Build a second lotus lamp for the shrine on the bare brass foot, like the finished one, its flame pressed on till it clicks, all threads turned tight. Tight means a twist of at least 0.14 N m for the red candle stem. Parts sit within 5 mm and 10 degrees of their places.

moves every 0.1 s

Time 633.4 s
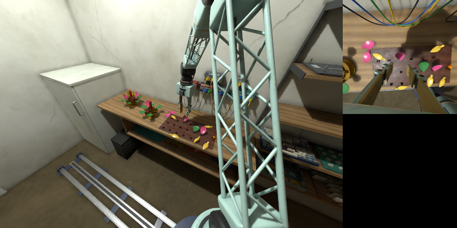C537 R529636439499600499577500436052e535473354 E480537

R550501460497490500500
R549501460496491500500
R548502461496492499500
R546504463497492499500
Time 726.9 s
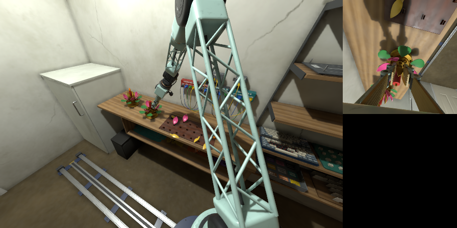C537 R463637469457587523460505408027e519483365 E480537

hold
R500494500
R501488499500499499500
R505482496501497498500
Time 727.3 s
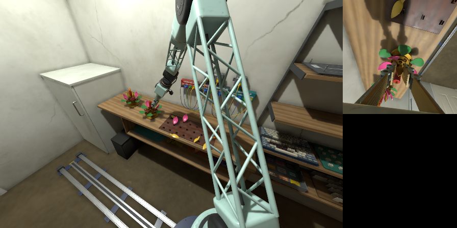C537 R463634469457587523461505408027e519482364 E480537

R510481493504493497500
R516484488508486494500
R520491486511479490500
R520496485513474487500
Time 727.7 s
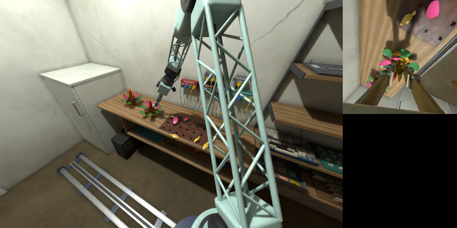C537 R470629464460588525484520403027e522476357 E480537

R519499487514471486500
R516500488514469485500
R514501490513469484500
R512502491513469484500
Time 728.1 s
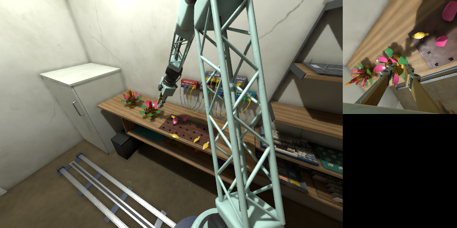C537 R476629459467590528532538413027e523472352 E480537

R512501491513469484500
R512502490512469484500
R512502490511469483500
R511502490510469483500
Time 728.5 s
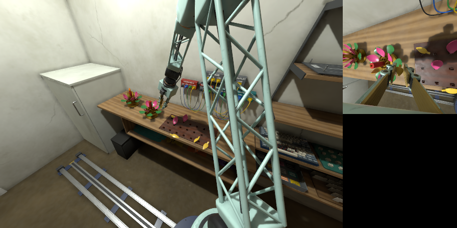C537 R481630455475592531574539445027e523469348 E480537

R511502491510469483500
R511502490510469483500
R510503490509469483500
R510502489508469483500
